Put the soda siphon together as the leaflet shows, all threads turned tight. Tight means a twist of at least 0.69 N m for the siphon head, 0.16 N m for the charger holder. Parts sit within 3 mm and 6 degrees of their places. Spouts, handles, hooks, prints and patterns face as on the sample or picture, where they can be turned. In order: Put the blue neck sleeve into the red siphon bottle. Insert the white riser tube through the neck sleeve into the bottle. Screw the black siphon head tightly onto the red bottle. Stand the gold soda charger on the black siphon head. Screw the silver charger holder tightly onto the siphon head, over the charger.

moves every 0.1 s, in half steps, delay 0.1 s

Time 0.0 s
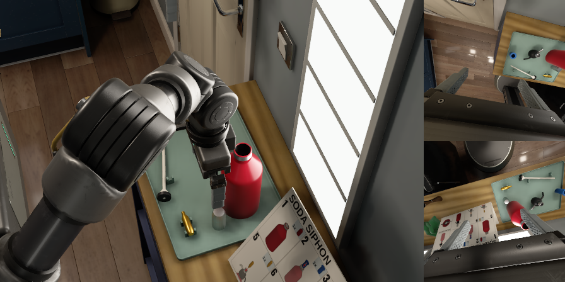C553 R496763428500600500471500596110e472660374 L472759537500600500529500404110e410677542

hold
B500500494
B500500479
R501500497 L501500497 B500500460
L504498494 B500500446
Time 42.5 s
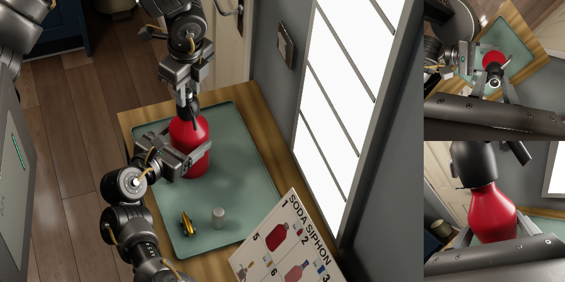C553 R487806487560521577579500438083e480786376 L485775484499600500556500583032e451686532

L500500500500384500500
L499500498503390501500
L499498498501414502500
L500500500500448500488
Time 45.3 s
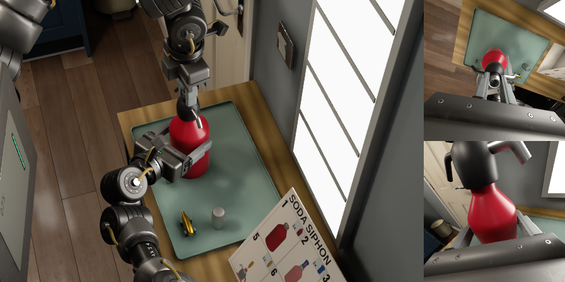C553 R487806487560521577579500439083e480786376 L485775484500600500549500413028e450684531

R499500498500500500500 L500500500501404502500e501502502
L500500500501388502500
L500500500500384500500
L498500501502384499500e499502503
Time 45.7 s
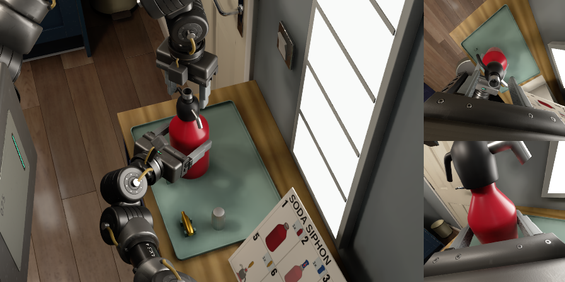C553 R487806487560521577579501439083e480786376 L485775484499600500592501462062e450685531

L498500501502384499500
L499500498500384500500
L499500498500382500500e501502502
L500500500500382500500
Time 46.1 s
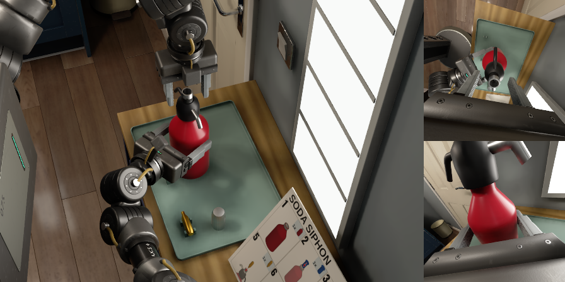C553 R487806487560521577579501439083e480786376 L485775484499600500591501541062e451686532

L500498500502384499500
L499500498500384500500e501502502
L500500500500384500500
L500498500500382500500
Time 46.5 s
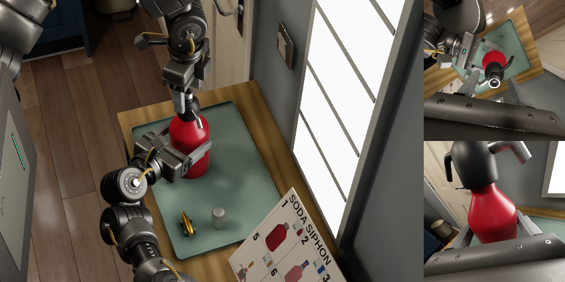C553 R487806487560521577579501439083e480786376 L485775484499600499533501594062e451686532

L500498500503382501500
L499500498503384501500e502500499
L499500498500384500500
L499500498500384500500
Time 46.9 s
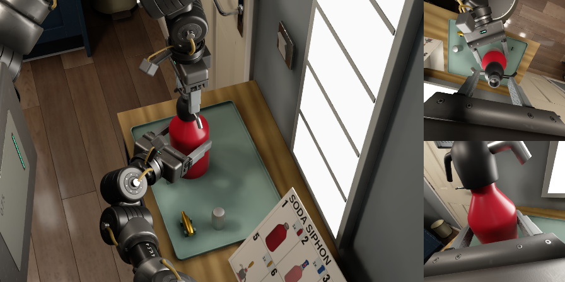C553 R487806487560521577579501438083e480786376 L485775484499600500453500588062e451687532

L498500501500384500500e500502500
L500502500503384501500
L500504500502384499500
L499514498500384500500e507510502
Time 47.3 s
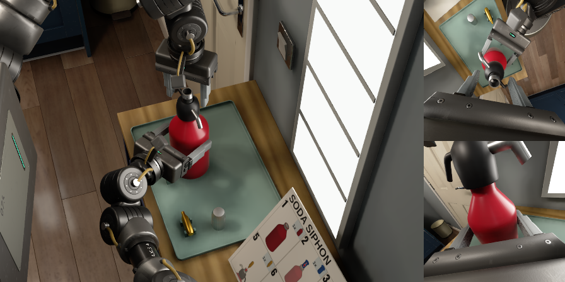C553 R487806486560521577579501438083e480786376 L485775484499600500404499526062e451688532

L498522501500384500500e508512503
L498528501501384502500e511516502
L499530498500390500500e512520504
L499528498500414500500
